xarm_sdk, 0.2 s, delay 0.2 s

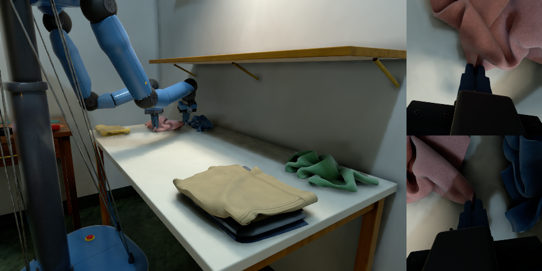R 615 -11 64, 19 40 -90, 92 -39 2, 4. L 484 92 38, 6 0 -100, 68 -73 4, 6. Base. Camera -328 -1122 350, 68 69 -25, 72 -70 0
right.set_servo_cartesian([615.4, -10.8, 64.2, 178.9, -26.3, 67.3])
right.set_gripper_position(35)
left.set_servo_cartesian([483.9, 92.1, 37.6, 177.6, -2.7, 43.0])
left.set_gripper_position(52)
base.move(0.0, 0.0, 0.0)

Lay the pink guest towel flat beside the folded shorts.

right.set_servo_cartesian([620.3, -14.6, 67.6, 178.0, -23.1, 59.4])
right.set_gripper_position(0)
left.set_servo_cartesian([474.1, 92.2, 56.8, 175.7, -4.5, 51.6])
left.set_gripper_position(66)
base.move(0.1, -0.1, 0.0)
